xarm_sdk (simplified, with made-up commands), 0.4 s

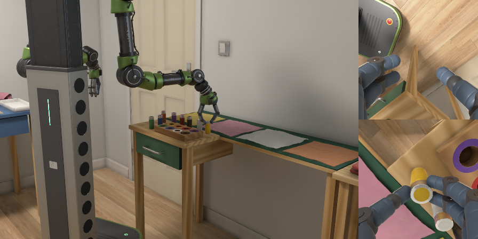R 425 -473 855, 0 0 -100, -58 82 0, 18, tips 0 -16 145, 12 19 146, -12 19 146. L 360 200 953, 0 0 -100, 94 34 0, 45, tips 0 32 146, 12 -30 147, -12 -30 147. Base. Camera -1338 -1252 1337, 86 46 -24, 47 -88 0
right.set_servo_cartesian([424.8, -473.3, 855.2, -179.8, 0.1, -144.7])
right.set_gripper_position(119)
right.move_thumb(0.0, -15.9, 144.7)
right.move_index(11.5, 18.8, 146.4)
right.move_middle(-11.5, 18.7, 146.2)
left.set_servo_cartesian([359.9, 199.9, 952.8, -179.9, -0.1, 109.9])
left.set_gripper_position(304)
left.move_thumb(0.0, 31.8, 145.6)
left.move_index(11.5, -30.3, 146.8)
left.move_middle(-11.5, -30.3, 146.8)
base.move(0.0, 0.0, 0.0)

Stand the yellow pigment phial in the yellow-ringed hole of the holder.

right.set_servo_cartesian([414.9, -456.3, 902.1, -179.8, 0.0, -144.7])
right.set_gripper_position(19)
right.move_thumb(0.0, -4.8, 140.6)
right.move_index(11.5, 9.4, 143.7)
right.move_middle(-11.5, 8.9, 143.3)
left.set_servo_cartesian([359.8, 200.0, 952.8, -179.9, -0.1, 109.9])
left.set_gripper_position(308)
left.move_thumb(0.0, 32.2, 146.0)
left.move_index(11.5, -30.7, 146.8)
left.move_middle(-11.5, -30.7, 146.8)
